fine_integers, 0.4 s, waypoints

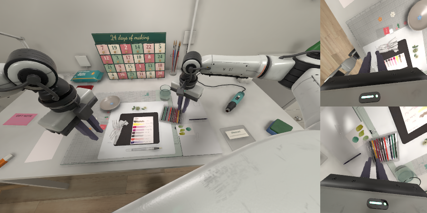R 436 -277 47, 3 -5 -100, 86 51 0, 17. L 404 118 118, 0 0 -100, 81 -59 0, 20. Base. Head -22 49. Camera 142 -30 483, 61 -25 -75, -38 -92 0
43567,-27656,4721,15312,26838,-391,1731,40408,11816,11799,27938,14290,-49,1957,0,0,0,-3911,8512

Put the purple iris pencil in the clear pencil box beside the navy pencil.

39213,-32511,4579,21293,22794,-283,2031,40373,11821,11812,27942,14291,-41,1957,-13,1,-1,-3909,8508
